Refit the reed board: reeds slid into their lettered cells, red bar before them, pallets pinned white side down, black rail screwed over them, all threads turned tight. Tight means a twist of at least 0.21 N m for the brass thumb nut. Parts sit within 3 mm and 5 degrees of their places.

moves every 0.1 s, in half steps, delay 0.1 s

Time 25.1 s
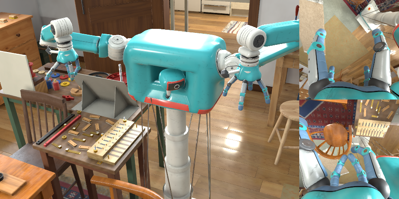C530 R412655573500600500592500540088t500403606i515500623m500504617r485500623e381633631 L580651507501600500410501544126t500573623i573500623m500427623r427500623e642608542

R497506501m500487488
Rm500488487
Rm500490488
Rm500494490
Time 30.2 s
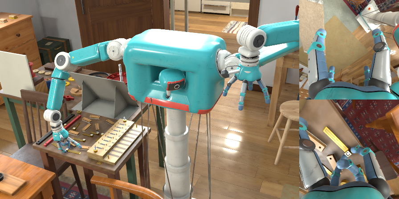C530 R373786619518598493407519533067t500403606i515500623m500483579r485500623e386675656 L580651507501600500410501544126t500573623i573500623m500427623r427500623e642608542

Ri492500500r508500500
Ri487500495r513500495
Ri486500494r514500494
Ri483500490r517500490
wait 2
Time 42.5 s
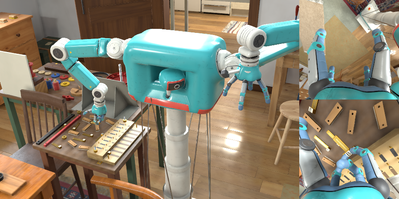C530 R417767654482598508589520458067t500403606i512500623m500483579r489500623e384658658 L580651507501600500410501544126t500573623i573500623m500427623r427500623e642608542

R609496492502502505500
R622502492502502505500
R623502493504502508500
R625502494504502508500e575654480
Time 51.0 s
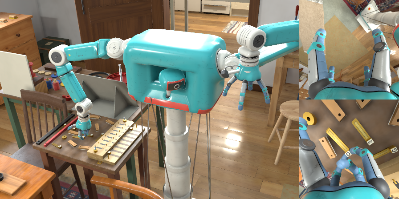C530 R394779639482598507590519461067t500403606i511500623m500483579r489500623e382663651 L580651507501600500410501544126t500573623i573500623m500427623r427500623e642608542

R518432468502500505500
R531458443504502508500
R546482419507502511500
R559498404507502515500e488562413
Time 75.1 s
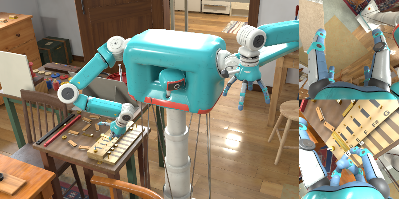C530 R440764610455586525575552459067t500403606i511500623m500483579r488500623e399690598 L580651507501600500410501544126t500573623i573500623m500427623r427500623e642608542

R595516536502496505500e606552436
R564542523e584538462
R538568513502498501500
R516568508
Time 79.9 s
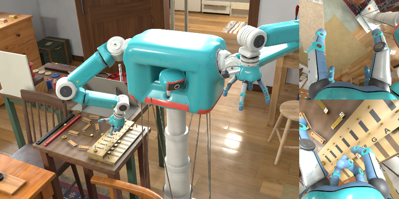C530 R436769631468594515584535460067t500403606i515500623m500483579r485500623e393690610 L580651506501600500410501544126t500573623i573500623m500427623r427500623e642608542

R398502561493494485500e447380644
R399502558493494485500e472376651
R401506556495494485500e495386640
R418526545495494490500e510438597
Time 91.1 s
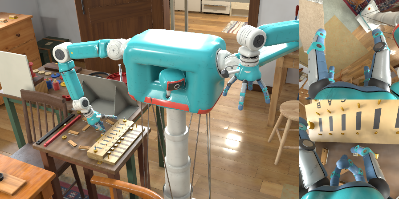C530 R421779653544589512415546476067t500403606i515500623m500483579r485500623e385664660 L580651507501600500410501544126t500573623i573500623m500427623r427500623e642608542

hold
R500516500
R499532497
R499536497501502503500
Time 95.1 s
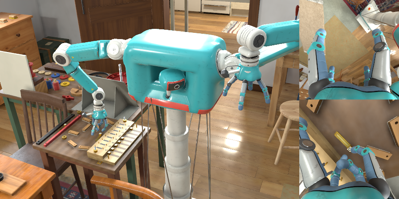C530 R416781653494598482528519594067t500403606i515500623m500483579r485500623e385666659 L580651507501600500410501544126t500573623i573500623m500427623r427500623e642608542

hold
R499516502498500499500
R497530503498498499500
R497534501
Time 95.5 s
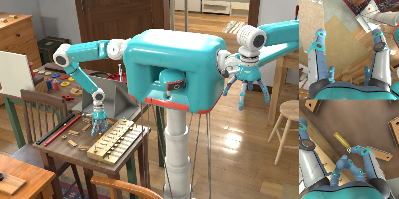C530 R416782653495598481528519594067t500403606i515500623m500483579r485500623e385667658 L580651507501600500410501544126t500573623i573500623m500427623r427500623e642608542

R500528500
R500516500
hold
hold
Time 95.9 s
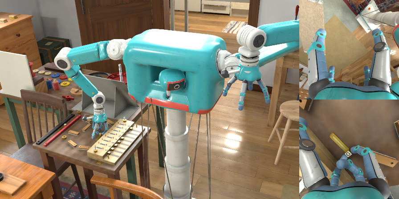C530 R416787653495598481527520594067t500403606i515500623m500483579r485500623e386672658 L580651507501600500410501544126t500573623i573500623m500427623r427500623e642608542

Ri491500498r509500499
Ri487500495r513500496
Ri486500494r513500495
Ri484500491r516500491
hold
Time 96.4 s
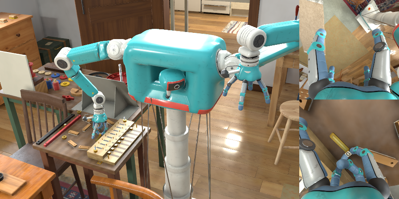C530 R416787653495598481527519594067t500403606i511500623m500483579r488500624e386672658 L580651507501600500410501544126t500573623i573500623m500427623r427500623e642608542

hold
hold
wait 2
R500480500
R500456500
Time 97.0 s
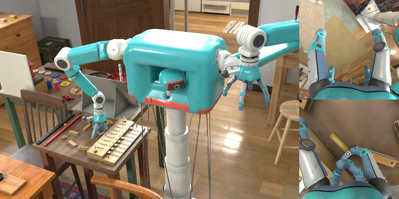C530 R415787653495598481527519594067t500403606i511500623m500483579r489500623e386672658 L580651507501600500410501544126t500573623i573500623m500427623r427500623e642608542

R501430503
R509414503499504502500
R527424507497520501500
R550448514496538501500
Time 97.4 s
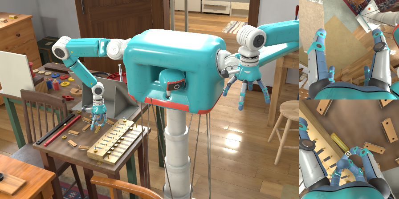C530 R417770654493598481530520593067t500403606i511500623m500483579r489500623e385658662 L580651507501600500410501544126t500573623i573500623m500427623r427500623e642608542

R575476516495558502500
R594494516495576502500
R602502511494582504500
R602504500496582505500
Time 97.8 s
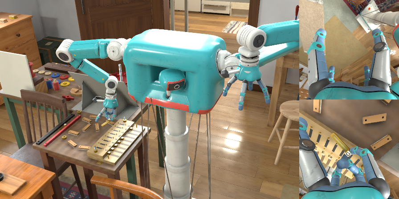C530 R434765657484597483569524568067t500403606i511500623m500483579r489500623e387664666 L580651507501600500410501544126t500573623i573500623m500427623r427500623e642608542

R597502479498582506500
R591502460499582508500
R578502441499582508500e580620496
R567504424499582508500
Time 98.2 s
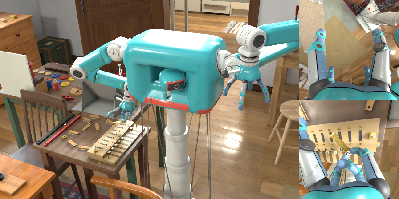C530 R455765652472596495595529515067t500403606i511500623m500483579r489500623e400691671 L580651507501600500410501544126t500573623i573500623m500427623r427500623e642608542

R555510422502574507500
R546520429502566505500
R530544451501546504500
R516566474499526502500
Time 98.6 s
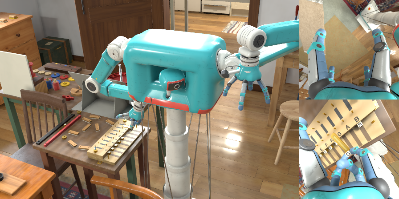C530 R465767638469595510589533469067t500402606i511500623m500483579r489500623e418712667 L580651507501600500410501544126t500573623i573500623m500427623r427500623e642608542

R506564489500510500500
R503550497500502500500
R501528498
hold
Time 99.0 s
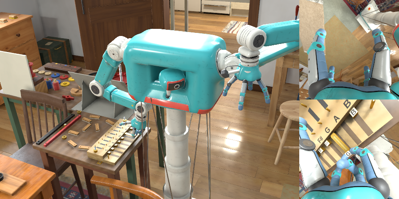C530 R467779634469594515585534459067t500403606i511500623m500483579r489500623e424717665 L580651507501600500410501544126t500573623i573500623m500427623r427500623e642608542

hold
hold
hold
R497506501496500492500
R497510501494500487500
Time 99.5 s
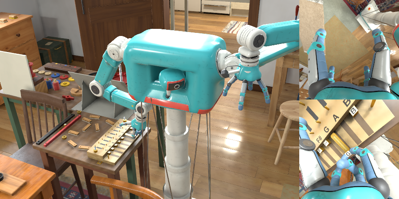C530 R467780634469594514585534459067t500403606i511500623m500483579r489500623e424717665 L580651507501600500410501544126t500573623i573500623m500427623r427500623e642608542

R497512501493498485500
R497512501493498485500
R492506506
R484502509
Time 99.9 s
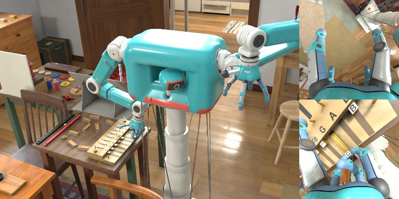C530 R467782634478597510588524459067t500403606i511500623m500483579r489500623e419713667 L580651507501600500410501544126t500573623i573500623m500427623r427500623e642608542

R472502513
R462504518
R457502521
R458502521
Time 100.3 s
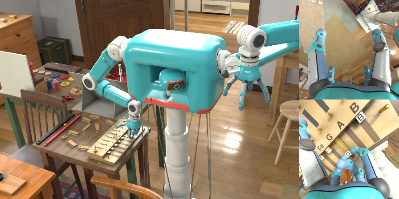C530 R461782637480598509588521458067t500403606i511500623m500483579r489500623e414708669 L580651507501600500410501544126t500573623i573500623m500427623r427500623e642608542

R466502518
R476500513
R487500506
hold
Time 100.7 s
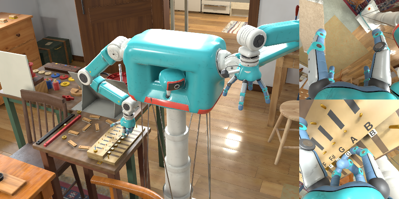C530 R454782641480598509588521458067t500403606i511500623m500483579r489500623e409702671 L580651507501600500410501544126t500573623i573500623m500427623r427500623e642608542

hold
Ri502500499r498500499
Ri507500500r493500500
Ri508500499r492500499
Ri508500500r492500500
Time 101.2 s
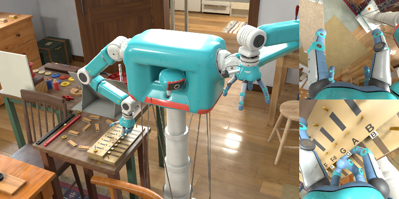C530 R453782641480598509588521458067t500403606i513500623m500483579r487500623e409701671 L580651507501600500410501544126t500573623i573500623m500427623r427500623e642608542

Ri501500500r498500500
Ri497500501r501500502
Rr507500501
Rr508500500
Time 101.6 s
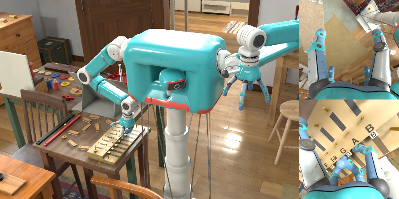C530 R453782641480598509588521458067t500403606i518500623m500483579r483500622e409701672 L580651507501600500410501544126t500573623i573500623m500427623r427500623e642608542

Ri498500500r507500500
Rr501500500
Rr496500500
Rr492500500
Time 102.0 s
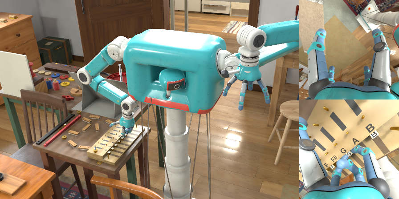C530 R453782641480598509588521458067t500403606i515500623m500483579r488500624e408701671 L580651507501600500410501544126t500573623i573500623m500427623r427500623e642608542

Rr493500499
R502500501r498500500
R503500499r501500500
R503500499
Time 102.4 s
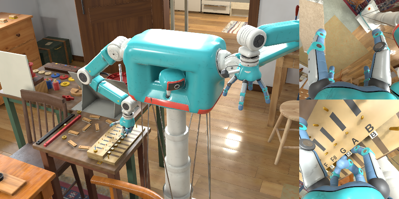C530 R454782641480598509588521458067t500403606i515500623m500483579r483500623e409701672 L580651507501600500410501544126t500573623i573500623m500427623r427500623e642608542

Rr502500500
hold
hold
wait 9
R500478500
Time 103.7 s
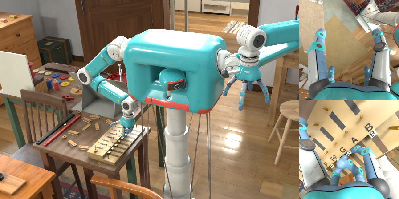C530 R454782641480598509588521458067t500403606i515500623m500483579r485500623e409701672 L580651507501600500410501544126t500573623i573500623m500427623r427500623e642608542

R498454499
R483446505
R463450514
R435468528499502502500e448416509
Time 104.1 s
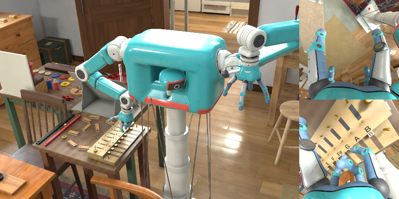C530 R451772642480598509588521458067t500403606i515500623m500483579r485500623e406697673 L580651507501600500410501544126t500573623i573500623m500427623r427500623e642608542

R410490538501502504500
R394502543502504507500
R386504546502504507500
R388504547502504507500
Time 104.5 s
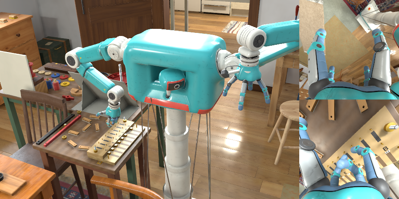C530 R431769650477597510587525457067t500403606i515500623m500483579r485500623e396678675 L580651507501600500410501544126t500573623i573500623m500427623r427500623e642608542

R386502546501504509500
R386502546501504509500
R388504545501504509500
R387504545501506509500
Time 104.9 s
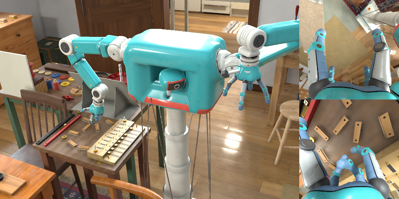C530 R406769660471595511584531454067t500403606i515500623m500483579r485500623e391659674 L580651507501600500410501544126t500573623i573500623m500427623r427500623e642608542

R385502548501506509500
R388502547501504509500
R388504545501504509500
R391504544502504507500
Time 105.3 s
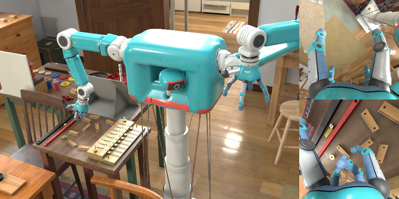C530 R385769669466593513580535452067t500403606i515500623m500483579r485500623e390650673 L580651507501600500410501544126t500573623i573500623m500427623r427500623e642608542

R399510540502504507500
R424530530502502505500
R451552519501500503500
R475556510
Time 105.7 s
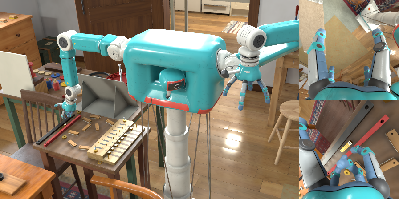C530 R363772677463592515577540450067t500402606i515500623m500483579r485500623e390652673 L580651507501600500410501544126t500573623i573500623m500427623r427500623e642608542

R492546506
R500526500
R503510499
hold
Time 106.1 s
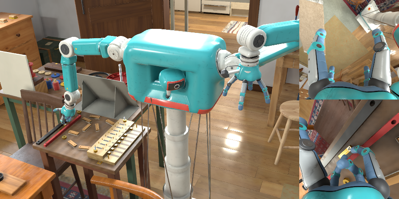C530 R360781679462591515577540450067t500402606i515500623m500483579r485500623e391662673 L580651507501600500410501544126t500573623i573500623m500427623r427500623e642608542

hold
R492514504
R487526506
R490530505
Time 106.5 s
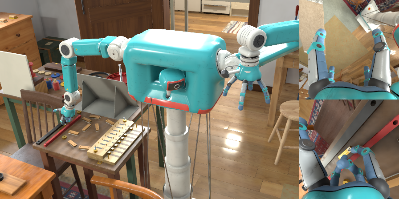C530 R359782679462591515577540450067t500402606i515500623m500483579r485500623e391663673 L580651507501600500410501544126t500573623i573500623m500427623r427500623e642608542

R494526504
R497516501
hold
hold
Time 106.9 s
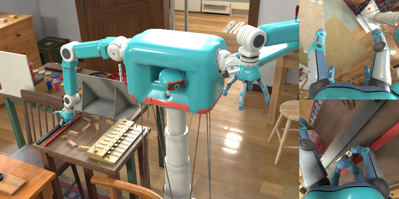C530 R358786680462591515577540450067t500402606i515500623m500483579r485500623e391668673 L580651507501600500410501544126t500573623i573500623m500427623r427500623e642608542

Rr499500501
Ri491500499
Ri487500495r510500499
Ri486500494r513500496
Ri485500491r512500495
Rr507500496
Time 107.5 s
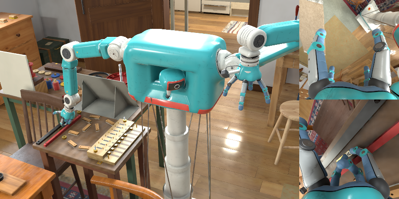C530 R358786680462591515577540450067t500402606i511500623m500483579r488500623e391668673 L580651507501600500410501544126t500573623i573500623m500427623r427500623e642608542

Ri485500491
Rr507501497
Ri486500492r507501497
Rr507501497
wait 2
R500490500
R502476501
